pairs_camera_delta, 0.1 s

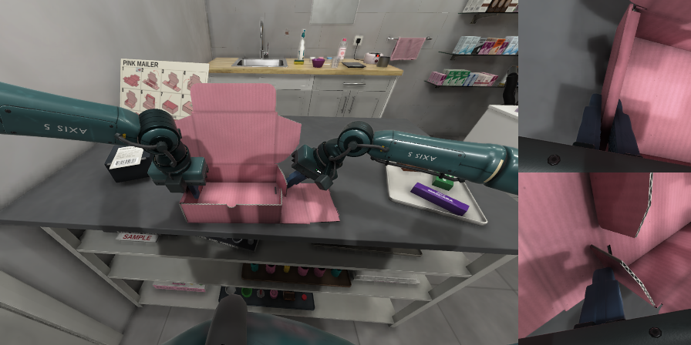R 83 29 533, -56 47 68, -82 -43 -37, 0. L -174 55 493, 0 60 80, 100 0 0, 9. Camera 393, 0 -78 -63

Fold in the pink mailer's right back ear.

R: position x=-29 y=+7 z=-8 rotation rx=+4.5 ry=+7.3 rz=-5.0 | L: position x=+0 y=-1 z=+1 rotation rx=+0.3 ry=-0.6 rz=-0.4 grip=-9
